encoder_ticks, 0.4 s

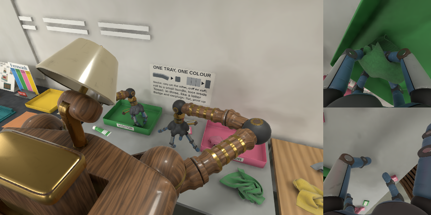R joints 47 100 -98 119 94 -78 -93, 588 -164 998, 0 0 -100, -97 26 0, 52, tips 0 -36 179, 144 0 160, 0 36 179, -144 0 159. L joints 33 78 -96 56 101 -75 -69, 842 228 840, -6 -30 -95, -1 95 -30, 38, tips 0 28 179, 29 0 178, 0 -29 179, -31 0 178. Torso joints 319. Base. Camera -244 -368 1908, 75 28 -60, 35 -94 -1
2579,3183,928,3406,3119,1162,986,52,0,-36,179,144,0,160,0,36,179,-144,0,159,2424,2937,956,2691,3198,1200,1261,38,0,28,179,29,0,178,0,-29,179,-31,0,178,319,0,0,2048

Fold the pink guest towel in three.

2579,3183,928,3406,3119,1162,986,53,0,-36,179,147,0,156,0,37,179,-147,0,157,2425,2937,957,2692,3198,1199,1260,64,0,47,180,48,0,179,0,-48,180,-49,0,179,319,0,0,2048
